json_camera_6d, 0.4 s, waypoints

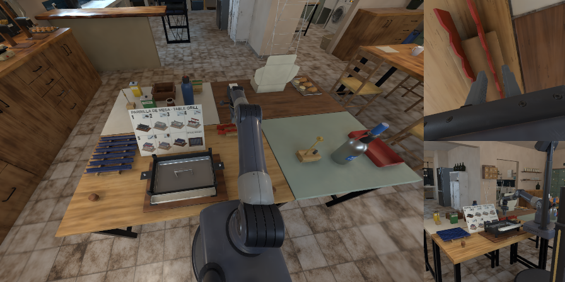R 147 -153 1014, -1 61 79, -16 -78 60, 27. Base. Head -8 52. Camera 793, 0 -61 -79
{"arm": {"position": [0.147, -0.153, 1.014], "rotation": [-0.987, 0.122, -0.108, -0.162, -0.784, 0.600], "gripper": 0.027}, "base": [0.000, 0.000, 0.000], "head": [-0.139, 0.908]}

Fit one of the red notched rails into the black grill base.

{"arm": {"position": [0.188, -0.137, 1.036], "rotation": [-0.988, 0.119, -0.097, -0.153, -0.782, 0.604], "gripper": 0.023}, "base": [0.000, 0.000, 0.000], "head": [-0.139, 0.910]}
